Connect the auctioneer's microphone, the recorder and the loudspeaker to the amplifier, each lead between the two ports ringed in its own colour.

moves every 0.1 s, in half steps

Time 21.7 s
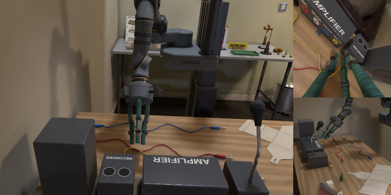C525 R501619421501571430501430429027e505512496

R526498503e517504515
R502500500500500500500e501510528
Re497514532
Re497514530
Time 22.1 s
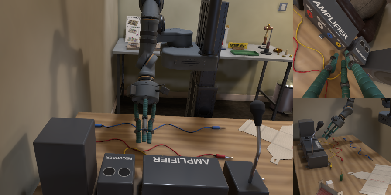C525 R504618422500571430501430429028e507513500

Re497516530
Re497518532
Re497520530
R506500502500500500473e503516526
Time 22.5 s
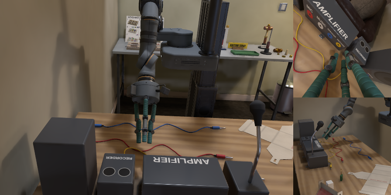C525 R505618422500571430501430429027e506517507

R544498502e527510519
R588494503
R614494502
R616498500500500500500
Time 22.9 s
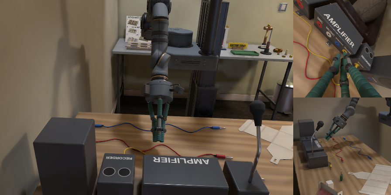C525 R520617422500571430501430429007e517517508

R614500496
R612502496
R614506494
R612508492
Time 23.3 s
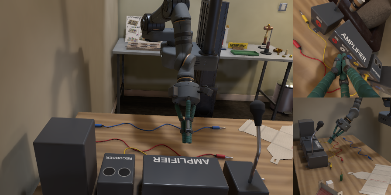C525 R545618421500571430501430429002e534516504

R612510492504504500500
R612512490506508500500
R612514488508510500500
R612518488508512500500
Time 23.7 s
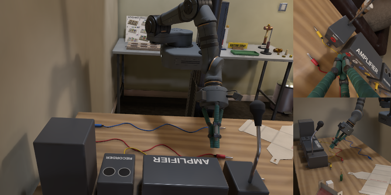C525 R568620419498574433497433426002e554516496

R612520486510514500500
R609522482512514500500
R601526477514516498500
R589528475514520498500
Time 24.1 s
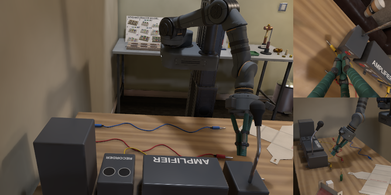C525 R590625415491580441488440421002e577518486

R563526474510516498500
R535520473506510498500
R511512480
R502504490502502498500
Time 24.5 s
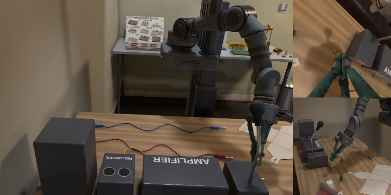C525 R599630410487584447480445418002e588523481

hold
hold
R496506488
R489514474
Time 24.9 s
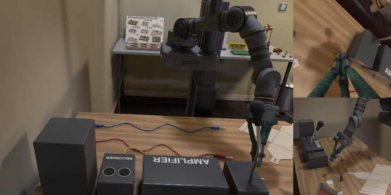C525 R599630409487584447480446418002e588524480

R489524468
R491530468498500500500
R493532476
R496530486
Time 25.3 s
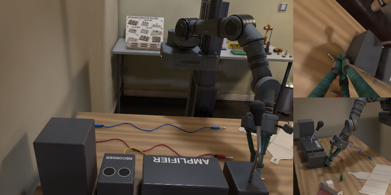C525 R597637403487584447480446418002e588531477

R498526494
R500522500
R500514510
R503504518498500500500
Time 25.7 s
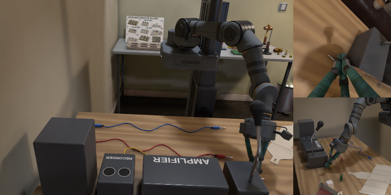C525 R597641403487584447480445419002e587535476

R503500524
R503500526496502502500
R503502528496502502500
R503502528496500502500
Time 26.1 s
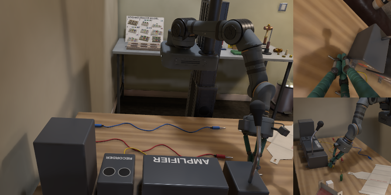C525 R598641408486582444480442421002e588534479

R503502526
R501502524500500500500
R500502514
R500502506500500500500
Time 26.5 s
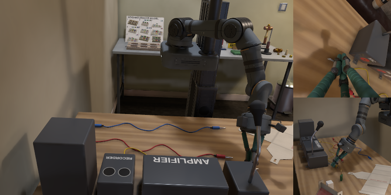C525 R598641412486581443480441422002e588533482

hold
hold
hold
R496486500
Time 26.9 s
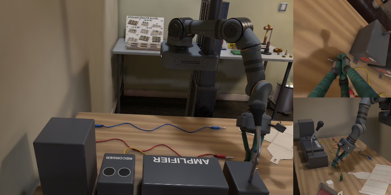C525 R598641412486581443480441421002e588533482

R492472500498498500500
R488472502490490502500
R486480502484480505500
R488486500480474503500
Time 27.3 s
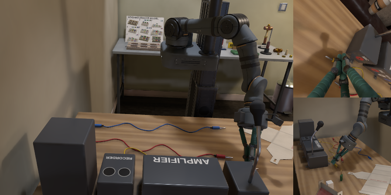C525 R596636413489577437487436424002e584530485

R490490500480470501510
R492492502478468501505
R494492502478470499506
R494492504482468499500
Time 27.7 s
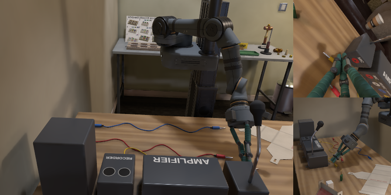C525 R594634413502567426502426433005e572535493

R494492504486466498507
R492494504492464496500
R492496504498462498507
R490496504500462498500
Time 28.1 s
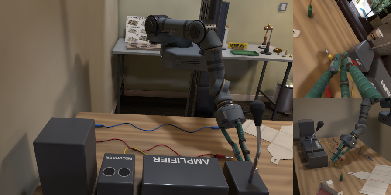C525 R593632414524560424519420443018e557538497

R490496506500462500507
R488496506500462500500
R488496504500462500506
R486498502502462500500
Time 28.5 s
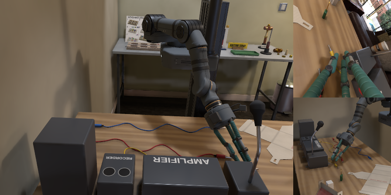C525 R592632416541560431532420449026e545539496

R488500504504462502503
R490500504506462504500
R492500504506462504500
R492500504504462506500
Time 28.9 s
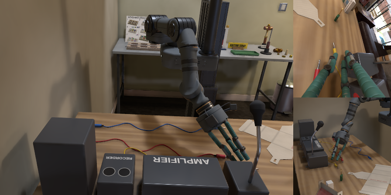C525 R589632418559563449548422459031e537536486

R492500504504464506500
R494502504504464506500
R496502504504464508500
R496504504504464508500
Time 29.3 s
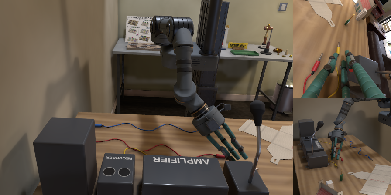C525 R588632419566567466559425470031e534535477

R496504502502468506500
R496508500502476506500
R496506498500484504500
hold
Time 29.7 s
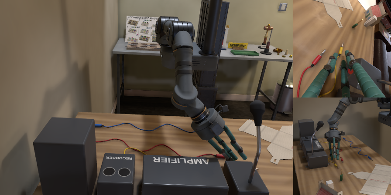C525 R587633419569570483568429482031e534538472

hold
hold
R500500500
R502500500
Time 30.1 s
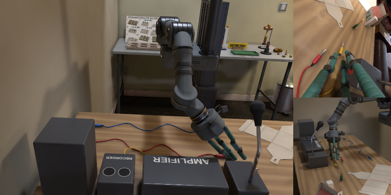C525 R587633419569570483568429483031e534539472

R510502498500496502500
R520502497500492502500
R530506495500486500500
R532512497500482500500
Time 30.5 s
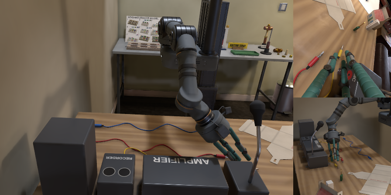C525 R591634418570571488570429488031e536541471

R524520499500484500500
R516524499500490500500
R506524500
R504522500500498500469
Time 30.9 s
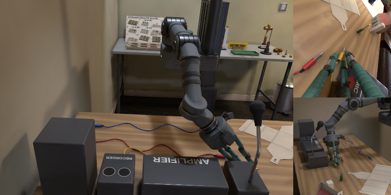C525 R594639418570571493571429493031e540549469

R500514500
R500508500
R502506498
hold
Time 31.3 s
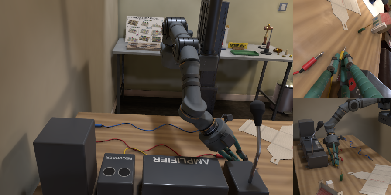C525 R594640418570571494571429493018e540551469

hold
hold
hold
hold
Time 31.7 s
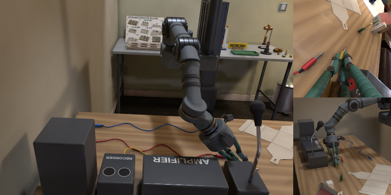C525 R594640418570571493571429493017e540551469

hold
hold
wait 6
R498486502
R494466504500502500500
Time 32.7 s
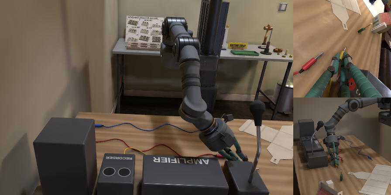C525 R594640418570571493571429493016e540550469

R480440507500512500500
R468426513500522500500
R459428519500530500500e463402541
R455440522502534498500e464414549
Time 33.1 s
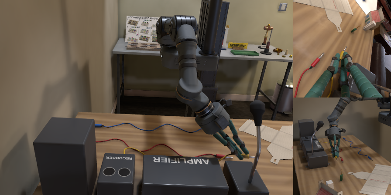C525 R589626420568571482569430483016e535531474

R447448522502536498500e466426547
R443454520502536500500e468432553
R439460520502536500500
R433462520500536500500
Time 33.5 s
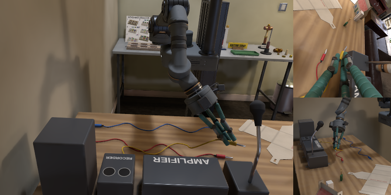C525 R576615425561571464561429464016e527516486

R427468519500536500500
R425476519502536500500
R423484517502538500500
R420488515502538500500
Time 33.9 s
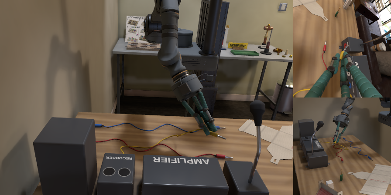C525 R560610428549571449549429449016e521508498

R420494513500538500500
R420500511500536500500
R422508509500538500500
R424514507500538500500
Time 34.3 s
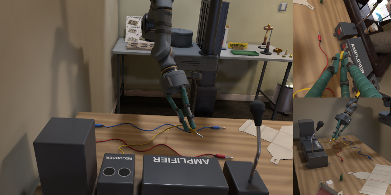C525 R543609431533571437532429437016e516506507

R428522504500538502500e491520532
R430524500502538500500
R436528496500538500500
R440532492500538500500
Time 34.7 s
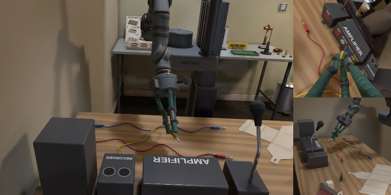C525 R528614431514571431514429430016e515511512

R448538492500538502500
R452540490500538502500
R455548484500536502500
R457554475500530500500
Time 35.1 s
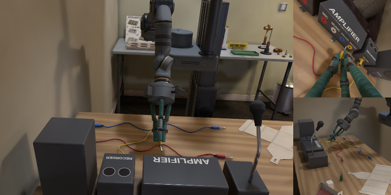C525 R517623429495571430494430429016e518519509

R471548469498518500500
R487534472
R497514484
R500502494
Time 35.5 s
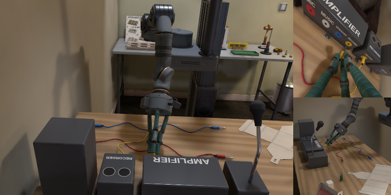C525 R513631424489571430489429430016e518527503

hold
hold
hold
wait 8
R498498490502500500500
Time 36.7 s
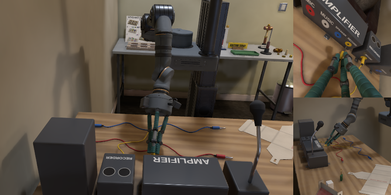C525 R513631424489571430489429430016e518527503

R495498482
R497498478502498500500
R497498480
R499498482
